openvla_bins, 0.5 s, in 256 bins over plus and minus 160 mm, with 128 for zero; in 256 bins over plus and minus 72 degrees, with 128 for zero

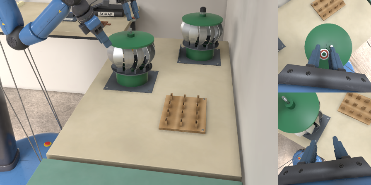R -133 -200 1340, 46 63 62, 45 44 -78, 46. L -27 -329 1492, 27 96 6, -85 27 -45, 27. Base. Camera 750, -1 -87 -50

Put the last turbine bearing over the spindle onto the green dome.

128 128 128 128 128 128 125 125 153 110 128 128 128 0 128 128 128
